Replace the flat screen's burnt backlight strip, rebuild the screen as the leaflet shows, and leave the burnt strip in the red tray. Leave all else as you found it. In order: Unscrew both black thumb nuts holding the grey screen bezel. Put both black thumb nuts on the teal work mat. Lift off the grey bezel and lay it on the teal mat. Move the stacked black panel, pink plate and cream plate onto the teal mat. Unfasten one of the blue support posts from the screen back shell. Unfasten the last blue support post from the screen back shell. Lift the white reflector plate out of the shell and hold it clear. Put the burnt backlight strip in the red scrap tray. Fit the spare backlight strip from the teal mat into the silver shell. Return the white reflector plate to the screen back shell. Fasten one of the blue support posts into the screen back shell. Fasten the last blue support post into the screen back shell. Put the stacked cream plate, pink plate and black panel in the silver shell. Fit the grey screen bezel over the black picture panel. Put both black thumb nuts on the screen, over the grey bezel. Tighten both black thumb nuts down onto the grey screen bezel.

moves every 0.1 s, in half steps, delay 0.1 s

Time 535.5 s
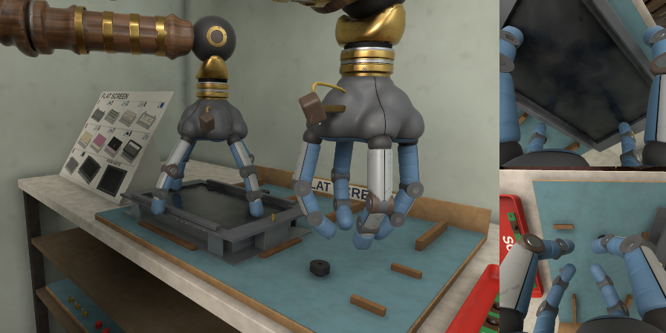C510 R534535356500600500494500600042t500469679i531500678m500531679r469500679e451462293 L484540414500600500432500427195t500616676i616500677m500384675r384500677e384460386

R488504508500454500500t500505498i493500497m500492497r508500497 L507464516500486500500
R486506510500442500500t500511495i485500493m500485493r515500492 L515474529500474500500
R483508513500434500500t500501500i499500500m500499500r501500500 L525482545500462500500
R483510515500432500500t500496502i505500503m500506503r493500503 L534492563500448500500
R485510514500430500500 L542500576500436500500
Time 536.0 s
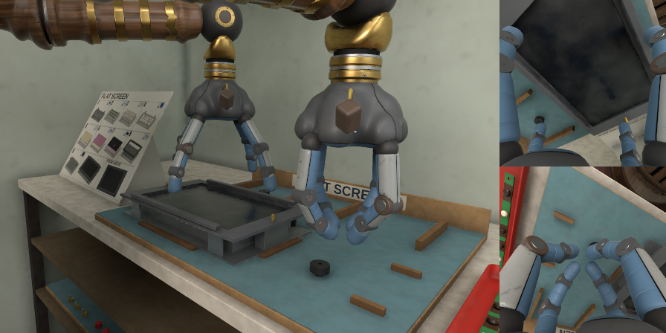C510 R531537358500600500448500585020t500479675i519500673m500518674r482500673e451462293 L488532421500600500447500415195t500616676i616500677m500384675r384500677e389459389

R486512512500430500500i506500503r494500503 L546502585500430500500
R486512512502432500500r498500501 L548502586500428500500
R486512510502440500500 L546502585502428498500
R486514508500452498500 L546502585502430498500
R489514506500464498500 L543502579502434498500
